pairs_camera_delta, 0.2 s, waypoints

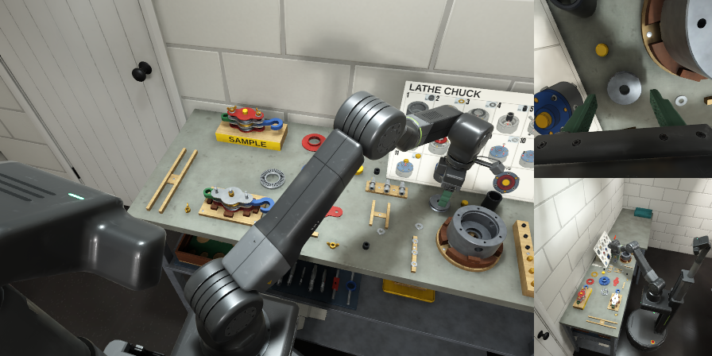R 509 40 1077, 7 66 75, -45 69 -57, 73. Base. Camera 921, -7 -66 -75

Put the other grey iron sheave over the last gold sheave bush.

position x=-1 y=+11 z=+12 rotation rx=+0.1 ry=-0.1 rz=+0.1 | base forward=+1 left=+0 turn_left=+0.0
